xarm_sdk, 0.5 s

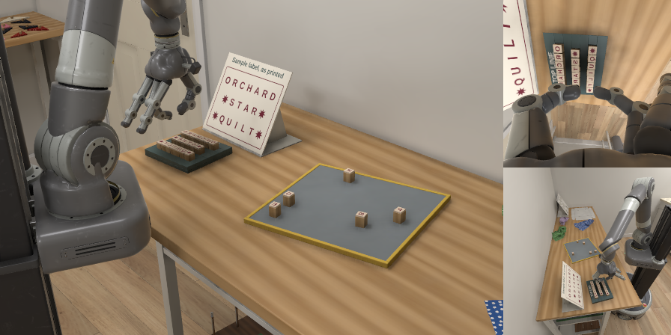R 310 408 120, -1 0 -100, -89 -46 1, 20, tips 0 -23 158, 30 123 158, 0 21 161, -30 124 158. Base. Camera 45 -1201 748, 24 87 -44, 95 -30 -5
arm.set_servo_cartesian([309.9, 408.5, 119.7, 179.6, 0.0, -62.5])
arm.set_gripper_position(112)
arm.move_thumb(0.0, -22.9, 157.7)
arm.move_index(30.3, 123.1, 158.1)
arm.move_middle(0.0, 20.5, 160.6)
arm.move_ring(-30.3, 124.1, 157.5)
base.move(0.0, 0.0, 0.0)

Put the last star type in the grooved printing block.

arm.set_servo_cartesian([298.2, 448.2, 155.3, 179.8, 0.1, -62.5])
arm.set_gripper_position(115)
arm.move_thumb(0.0, -23.1, 157.6)
arm.move_index(30.3, 124.1, 157.3)
arm.move_middle(0.0, 21.4, 160.4)
arm.move_ring(-30.3, 124.4, 157.4)
base.move(0.1, 0.1, 0.0)
